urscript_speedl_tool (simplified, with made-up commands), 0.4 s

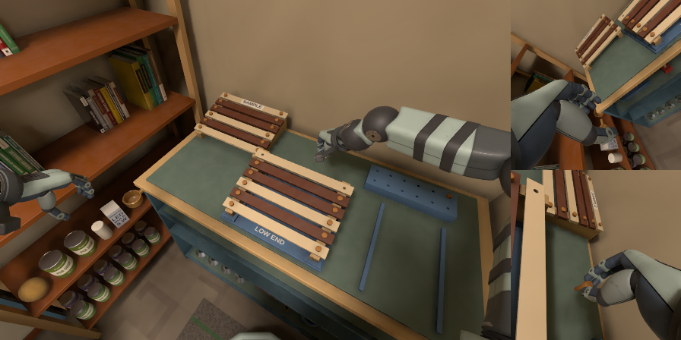R 214 501 506, 10 99 11, -23 -9 97, 7, tips 12 28 105, 20 47 106, 5 48 105, -8 36 47. L -379 414 264, 1 100 1, -34 1 -94, 45, tips 13 -11 104, 18 -68 105, 3 -68 106, -11 -68 102. Base. Head 0 49. Camera 671, 0 75 66, 100 0 0

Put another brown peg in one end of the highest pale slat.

right: speedl(in_tool([0.216, 0.091, -0.049, -0.09, -0.06, -0.35]), a=5)
right: rq_move(255)
right: set_thumb([0.000, 0.000, 0.000])
right: set_index([0.000, 0.000, 0.000])
right: set_middle([0.000, 0.000, 0.000])
right: set_ring([0.000, 0.000, 0.000])
left: speedl(in_tool([-0.001, 0.000, 0.000, 0.00, 0.00, 0.00]), a=5)
left: rq_move(113)
left: set_thumb([0.000, 0.000, 0.000])
left: set_index([0.000, 0.000, 0.000])
left: set_middle([0.000, 0.000, 0.000])
left: set_ring([0.000, 0.000, 0.000])
set_base([0.000, 0.000, 0.000])
set_head([0.00, 0.00])
